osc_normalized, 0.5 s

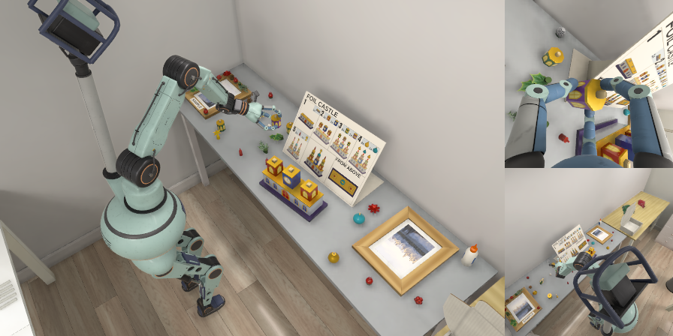R 620 54 160, 72 -43 -54, -21 -88 42, 42, tips 0 -27 146, 23 14 146, -28 17 146. Base. Camera -157 -1135 1474, 30 58 -75, 82 -56 -10

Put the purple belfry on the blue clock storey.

[-0.409, -0.580, 0.204, -0.020, -0.011, -0.105, 0.61, 0.000, 0.000, 0.000, 0.000, 0.000, 0.000, 0.000, 0.000, 0.000, 0.000, 0.000, 0.000]
